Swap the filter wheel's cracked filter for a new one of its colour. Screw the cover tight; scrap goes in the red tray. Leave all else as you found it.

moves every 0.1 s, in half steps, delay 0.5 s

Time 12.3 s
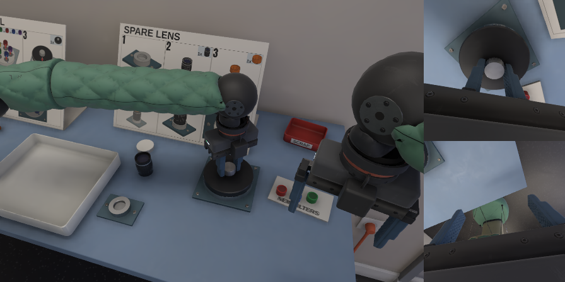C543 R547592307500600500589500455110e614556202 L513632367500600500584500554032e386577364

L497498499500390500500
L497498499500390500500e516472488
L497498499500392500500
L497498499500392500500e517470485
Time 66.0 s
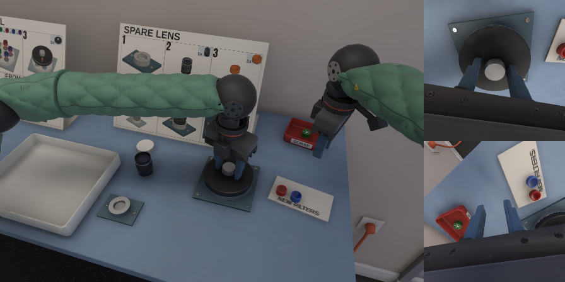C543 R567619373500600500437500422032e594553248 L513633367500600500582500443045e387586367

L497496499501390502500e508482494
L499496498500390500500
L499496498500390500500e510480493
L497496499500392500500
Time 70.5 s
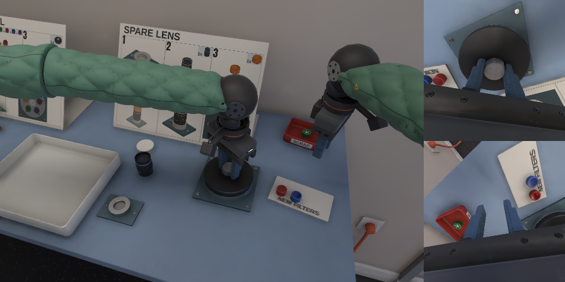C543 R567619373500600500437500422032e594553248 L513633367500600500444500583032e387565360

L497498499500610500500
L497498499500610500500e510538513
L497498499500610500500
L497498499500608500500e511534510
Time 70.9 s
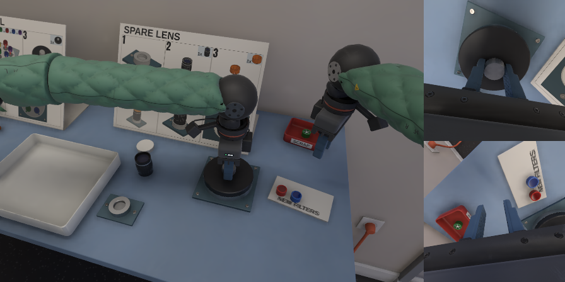C543 R568619372500600500437500422032e594553248 L513633367500600500523500597032e386572363

L497498499500606500500
L499498498500604500500e513532509
L499498498500590500500
L499498498502568499500
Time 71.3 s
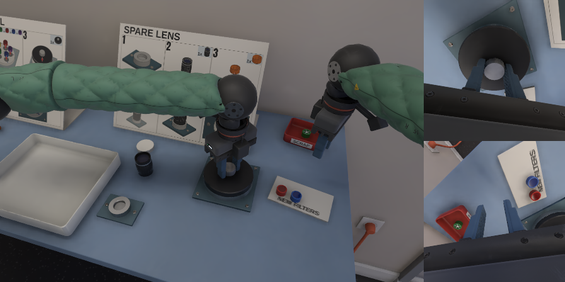C543 R567619372500600500437500422032e593553248 L513633367500600500588500548032e386578365

L497498499500540500500
hold
L497498497500504500500
hold
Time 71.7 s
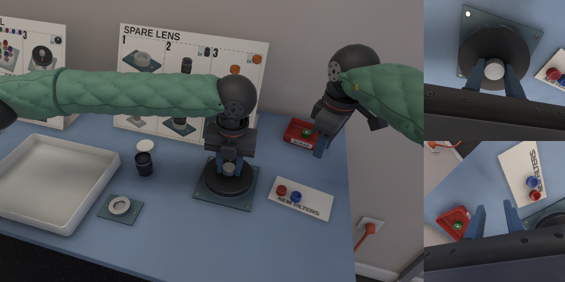C543 R567619373500600500437500422032e593553248 L513633367500600500595500470033e387584367

L497498497500502500527
hold
hold
L499498498
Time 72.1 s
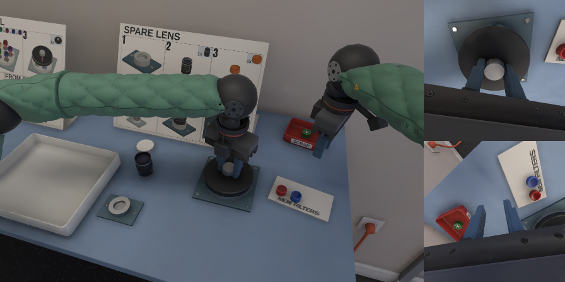C543 R567619373500600500437500422032e594553248 L513633367500600500582500443033e387587367

L499494498
L499484498e511498499
L499470498e512488497
L498448496e511482495
L492432497e508480494
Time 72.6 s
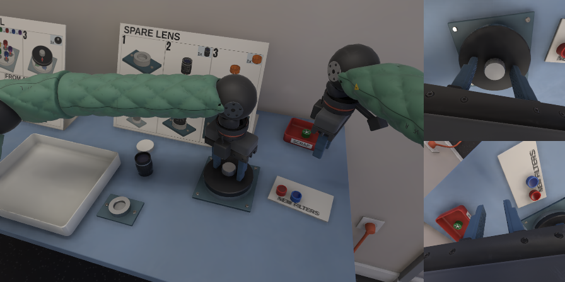C543 R567619372500600500437500422032e594553248 L513633367500600500582500442059e387587367

L478430495e495480494
L462438494e478484495
L442448489e458490495
L424460484e443498496
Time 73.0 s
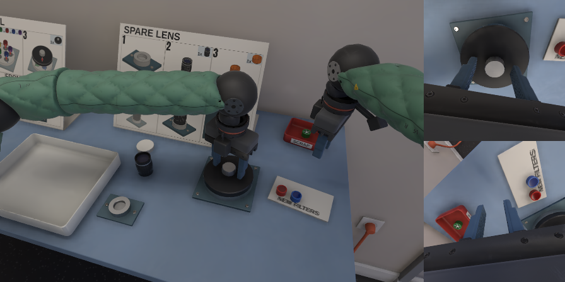C543 R567619373500600500437500422032e593553248 L513630367500600500581500442059e387584367

L420468484e436502495
L428474487
L447482489
L470488492
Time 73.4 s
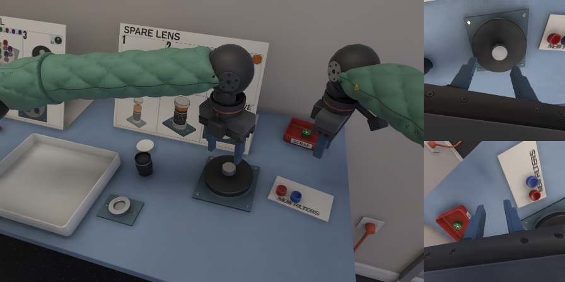C543 R567619372500600500437500422032e593553248 L509616366500600500582500442059e383578365

L487494495
hold
hold
hold
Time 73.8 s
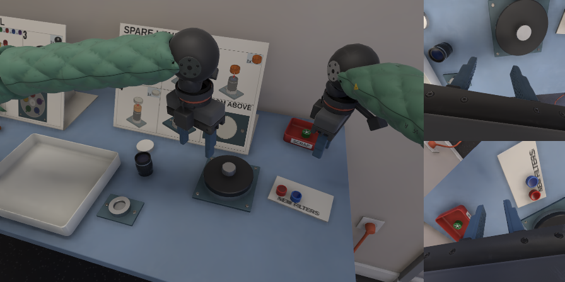C543 R567619372500600500437500422032e593553248 L492609363500600500582500442059e368577363

hold
L501496497
L503496497
hold
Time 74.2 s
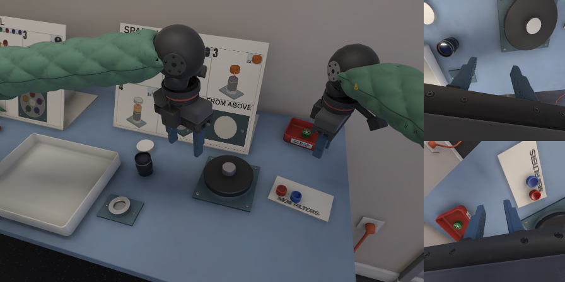C543 R567619373500600500437500422032e593553248 L488608363500600500581500442059e364577362

hold
hold
hold
hold
hold
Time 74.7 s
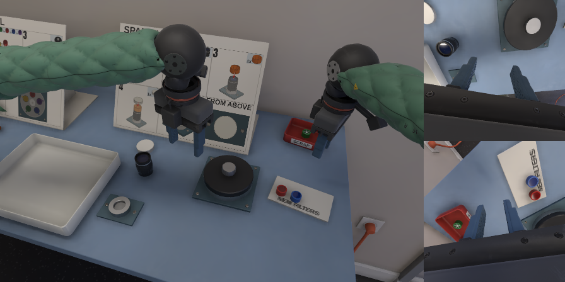C543 R567619373500600500437500422032e593553248 L489608363500600500582500442059e365577362

hold
hold
hold
hold
